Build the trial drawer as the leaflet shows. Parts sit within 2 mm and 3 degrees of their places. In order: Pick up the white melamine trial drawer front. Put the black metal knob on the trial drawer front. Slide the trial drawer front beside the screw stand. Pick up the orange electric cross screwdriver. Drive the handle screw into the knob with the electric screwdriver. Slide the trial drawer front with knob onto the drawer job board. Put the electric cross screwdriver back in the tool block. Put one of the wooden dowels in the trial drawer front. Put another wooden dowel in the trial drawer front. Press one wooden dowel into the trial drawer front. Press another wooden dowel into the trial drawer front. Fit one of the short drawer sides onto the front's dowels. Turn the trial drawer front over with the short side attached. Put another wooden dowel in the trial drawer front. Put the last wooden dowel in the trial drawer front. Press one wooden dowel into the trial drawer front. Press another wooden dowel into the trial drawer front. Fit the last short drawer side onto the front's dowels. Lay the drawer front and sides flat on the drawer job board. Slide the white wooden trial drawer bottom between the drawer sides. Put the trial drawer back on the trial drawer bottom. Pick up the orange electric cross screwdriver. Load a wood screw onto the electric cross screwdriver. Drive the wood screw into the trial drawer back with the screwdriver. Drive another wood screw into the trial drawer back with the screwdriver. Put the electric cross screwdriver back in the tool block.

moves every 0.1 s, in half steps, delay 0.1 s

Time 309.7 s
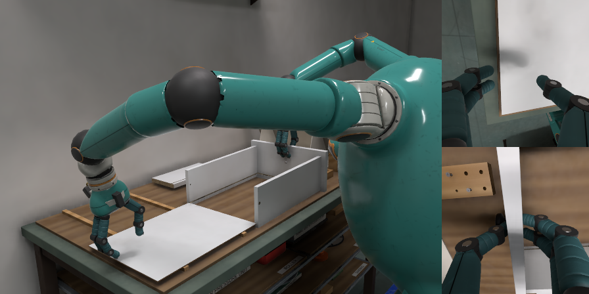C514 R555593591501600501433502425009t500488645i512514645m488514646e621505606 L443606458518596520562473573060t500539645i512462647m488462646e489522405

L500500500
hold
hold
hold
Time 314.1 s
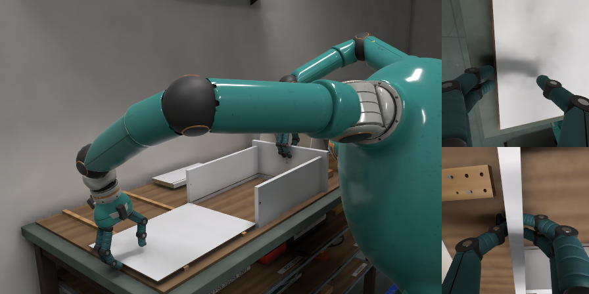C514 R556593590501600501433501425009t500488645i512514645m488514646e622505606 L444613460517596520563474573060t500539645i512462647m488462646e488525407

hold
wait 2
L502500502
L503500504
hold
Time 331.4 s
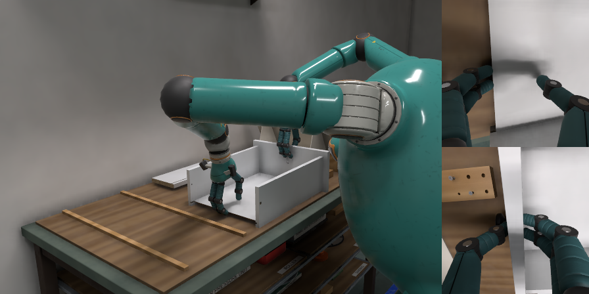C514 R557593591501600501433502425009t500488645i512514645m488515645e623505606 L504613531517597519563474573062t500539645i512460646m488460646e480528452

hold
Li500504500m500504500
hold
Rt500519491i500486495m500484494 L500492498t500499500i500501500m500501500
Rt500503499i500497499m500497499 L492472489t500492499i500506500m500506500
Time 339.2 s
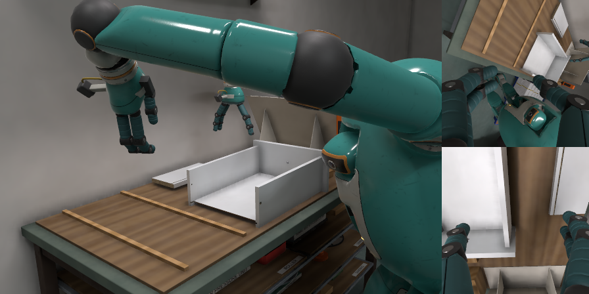C514 R508571595500600500424500565126t500425645i512574646m488574647e580503612 L465538432513576563515436575050t500534645i512467647m488467647e528511373

R520500515500504500500 B500500511
R516500513 B500500510
R514500512501504498500 B501500509
R510500510 B501500508
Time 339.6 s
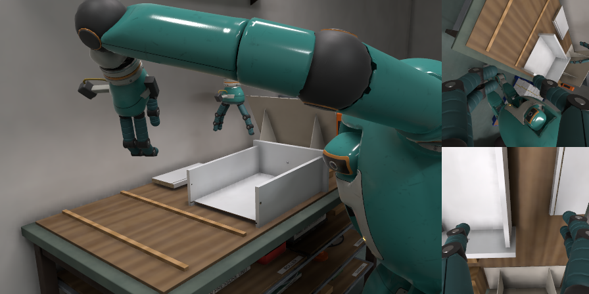C514 R508570594500600500423500564126t500425645i512574646m488574647e580505613 L467538427511576564512436575050t500534645i512467647m488467647e532511371

R510500508500502500500 B500500507
R508500507 B500500505
R506500506500502500500 B500500503
R502500504 B500500502
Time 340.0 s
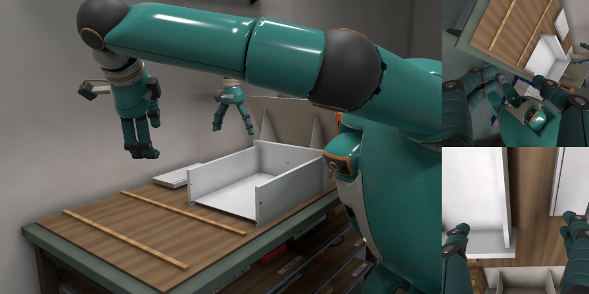C514 R507570594500600500423500564126t500425645i512574646m488574647e580507613 L468538424509576564511436576050t500534645i512467647m488467647e534511369

R502500501
R502500501
hold
hold
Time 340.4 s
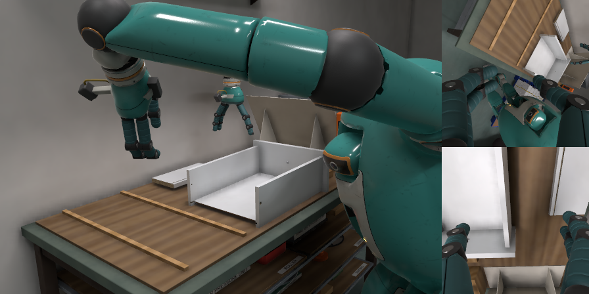C514 R508570594500600500423500564126t500425645i512574646m488574647e580507613 L468538423509577564511436576050t500534645i512467647m488467647e534511369

hold
E496500
E481497
E454492
E421485
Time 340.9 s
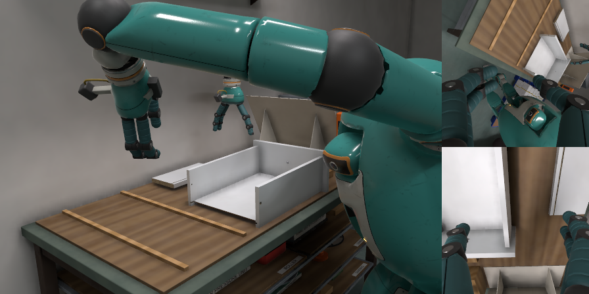C514 R508570594500600500423500564126t500425645i512574646m488574647e580507613 L469538423509577564511436576050t500534645i512467647m488467647e534511369

E391480
E367475
E353473
E349472
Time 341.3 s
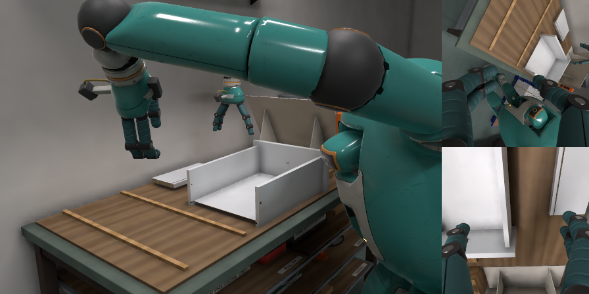C514 R508570594500600500423500564126t500425645i512574646m488574647e580507613 L469538423509577564511436576050t500534645i512467647m488467647e534511369

E355473
E372476
E397481
E430487
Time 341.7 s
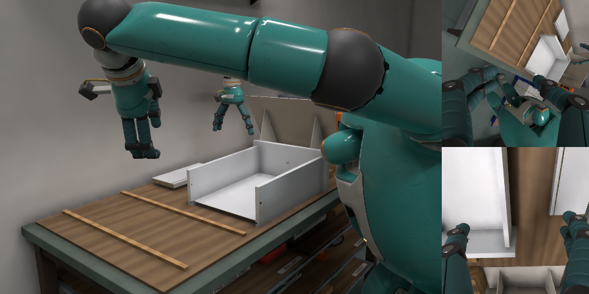C514 R508570594500600500423500564126t500425645i512574646m488574647e580507613 L469538423509577564511436576050t500534645i512467647m488467647e534511369

hold
hold
hold
hold
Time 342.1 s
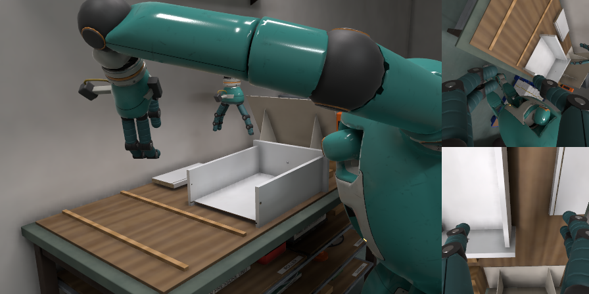C514 R508570594500600500423500564126t500425645i512574646m488574647e580507613 L469538423509577564511436576050t500534645i512467647m488467647e534511369

hold
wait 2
R461504520
R423506539e432482478
R409510545
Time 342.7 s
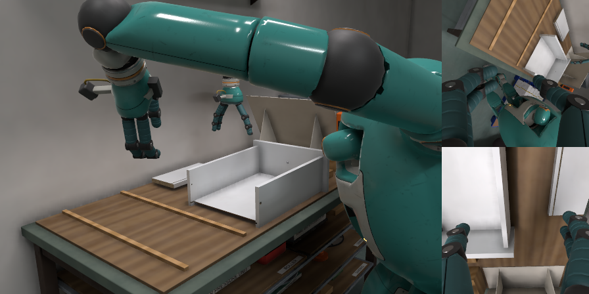C514 R504571596500600500423500564126t500425645i512574646m488574647e577506612 L469538423509577564511436576050t500534645i512467647m488467647e534511369

R409514545
R409514545
R416524544
R430542538
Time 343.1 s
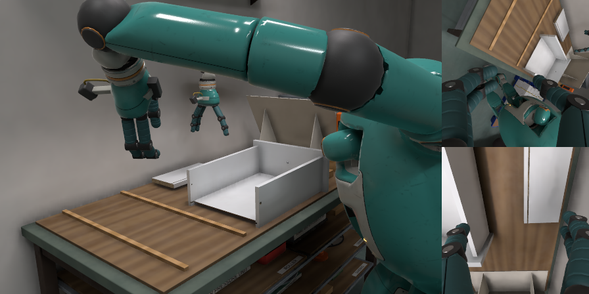C514 R484573606501600500423501564126t500425645i512574646m488574647e558504605 L468538423509577564511436576050t500534645i512467647m488467647e534511369

R448556531
R466566523
R476572519
R482574516e469540486
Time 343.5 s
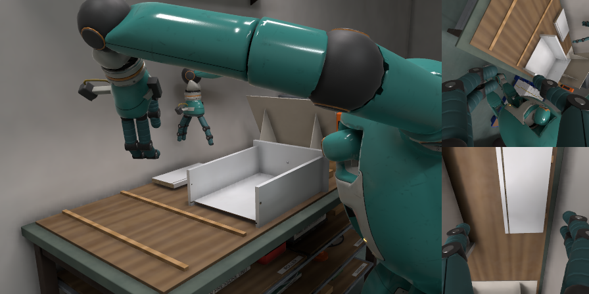C514 R472585613501600500423501564126t500425645i512574646m488574647e544512598 L468538423509577564511436576050t500534645i512467647m488467647e534511369

R485570513e470538485
R492542509
hold
hold
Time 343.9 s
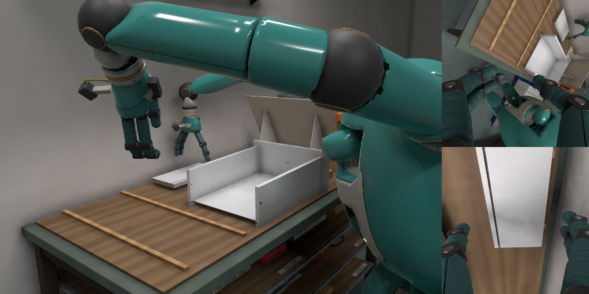C514 R469599616501600500423501564126t500425645i512574646m488574647e538520596 L468538423509577564511436576050t500534645i512467647m488467647e534511369

R500500500
hold
R500504500
R501524501
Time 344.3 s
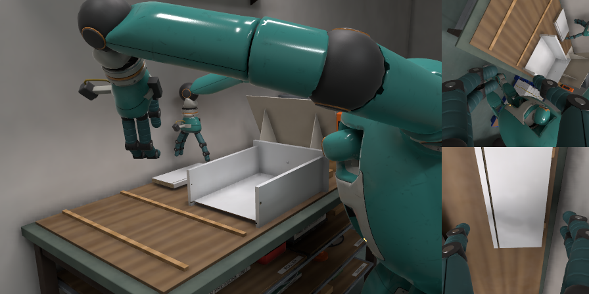C514 R469599616500600500423500564126t500425645i512574646m488574647e538520596 L469538423509577564511436576050t500534645i512467647m488467647e534511369

R501546501500498500500
R501556501
R503554503499500501500
R501546501
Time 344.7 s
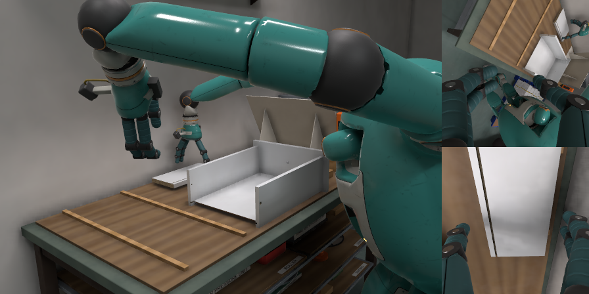C514 R469607616500600500423500564126t500425645i512574646m488574647e537525596 L469538423509577564511436576050t500534645i512467647m488467647e534511369

R500534500
R500516500
R500504500
hold
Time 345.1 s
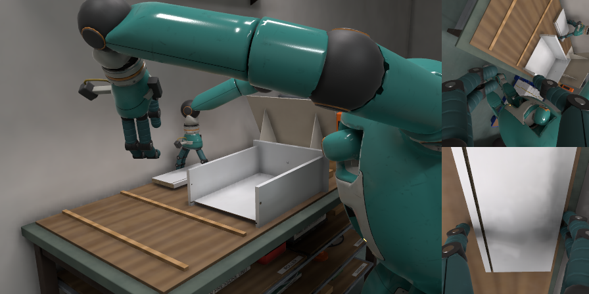C514 R469615616500600499423500564126t500425645i512574646m488574647e536529595 L468538423509577564511436576050t500534645i512467647m488467647e534511369

Rt500505500i500495500m500495500
hold
Rt500505500i500495500m500495500
Rt500504500i500495500m500496500
Rt500504500i500495500m500495500
Ri500498500
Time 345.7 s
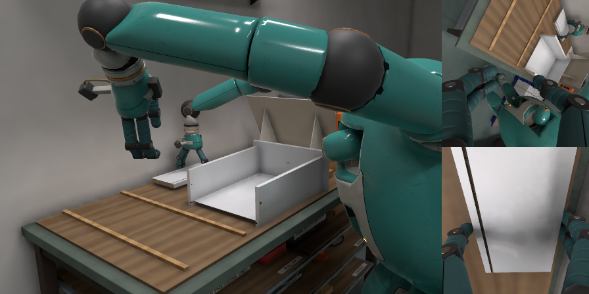C514 R469615616500600499423500564120t500431646i512568647m488568647e536529595 L469538423509577564511436576050t500534645i512467647m488467647e534511369

R500500500t500503500i500501500m500496500
Rt500502501i500497501m500498501
Rt500511503i500489502m500491502
Rt500521504i500482503m500484503
Rt500524503i500481503m500481503
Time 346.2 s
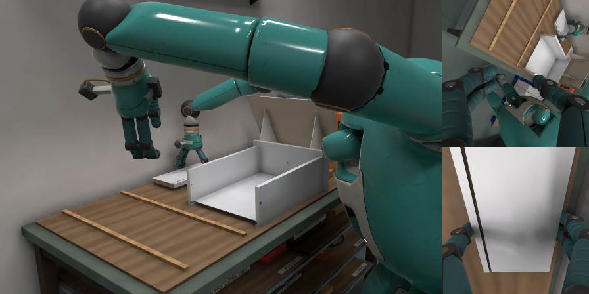C514 R469615616500600499423500564113t500434646i512564647m488564647e536529595 L469538423509577564511436576050t500534645i512467647m488467647e534511369

Rt500524502i500480502m500481502
Rm500481502
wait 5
R500502500
hold
hold
R500498500
R500484500
R501464499
R501442493500496503500e517454508
